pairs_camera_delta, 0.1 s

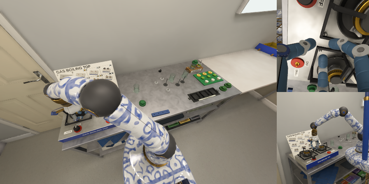R -372 144 611, -1 60 80, -5 -80 60, 26, tips 0 -22 146, 17 10 147, -19 11 146. Base. Camera 1596, 0 -64 -77

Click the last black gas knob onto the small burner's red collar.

position x=+31 y=-40 z=+19 rotation rx=+2.5 ry=+0.0 rz=+0.0 grip=-9 thumb thumb_x=+0 thumb_y=+4 thumb_z=+0 index index_x=-5 index_y=-3 index_z=+0 middle middle_x=+4 middle_y=-3 middle_z=+0 | base forward=+0 left=+0 turn_left=+0.0
